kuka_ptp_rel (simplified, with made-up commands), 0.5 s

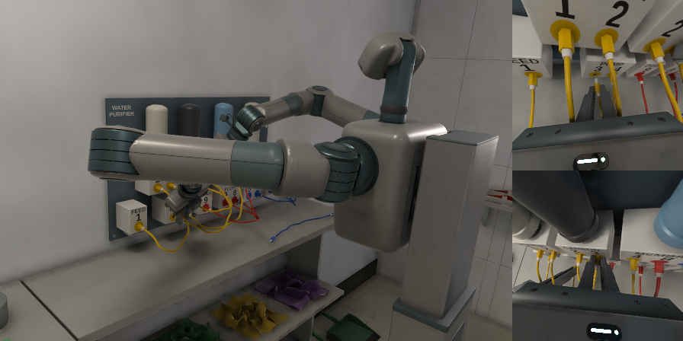R joints 105 16 -101 108 -112 65 -76, 645 79 221, 49 27 -82, 1 -95 -31, 14. L joints 99 55 -116 127 -134 47 -83, 617 199 107, 55 -31 -77, -2 -93 37, 13. Torso joints 725. Camera -341 969 590, 63 -74 -25, -75 -66 6

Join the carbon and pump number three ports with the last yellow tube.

R: PTP_REL {A1 -0.07, A2 -0.07, A3 -0.10, A4 -0.19, A5 -0.27, A6 0.00, A7 0.08}
R: GRIP(0.0)
L: PTP_REL {A1 -0.15, A2 -1.16, A3 0.12, A4 -2.95, A5 0.96, A6 -1.37, A7 -1.85}
L: GRIP(0.0)
